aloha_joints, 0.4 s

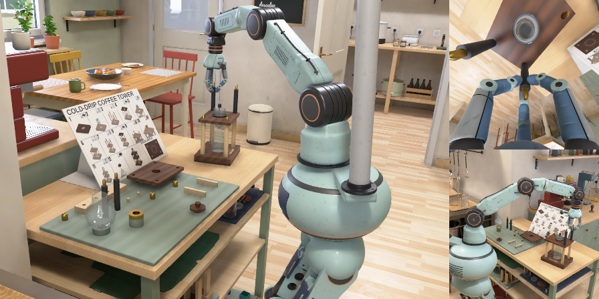R joints 59 49 52 5 77 -54, 339 -561 270, 0 0 -100, 99 -11 0, 11, tips 0 -12 145, 12 7 145, -12 7 145. Torso joints 309. Base. Camera 262 1290 657, 1 -94 -33, -100 -3 4
[1.032, 0.850, 0.900, 0.079, 1.345, -0.941, 0.08, 0.000, -0.012, 0.145, 0.012, 0.007, 0.145, -0.012, 0.007, 0.145, 0.309, 0.000, 0.000, 0.000]

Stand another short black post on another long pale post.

[1.032, 0.850, 0.903, 0.078, 1.342, -0.941, 0.00, 0.000, -0.001, 0.139, -0.004, -0.002, 0.135, 0.004, -0.001, 0.135, 0.309, 0.000, 0.000, 0.000]
